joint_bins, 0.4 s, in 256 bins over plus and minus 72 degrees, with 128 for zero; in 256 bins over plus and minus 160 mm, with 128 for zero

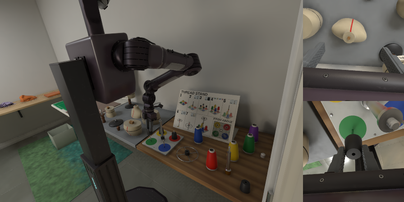R joints 74 14 -117 107 -61 -16 14, 252 -11 120, -15 4 -99, -24 -97 0, 33. L joints 119 70 -132 98 -74 7 115, 446 423 292, 0 0 -100, 0 100 0, 110. Torso joints 869. Base. Camera -304 -656 645, 64 67 -37, 68 -72 -14

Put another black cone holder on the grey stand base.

127 127 127 126 129 127 127 60 128 128 128 128 128 128 128 255 128 128 128 128
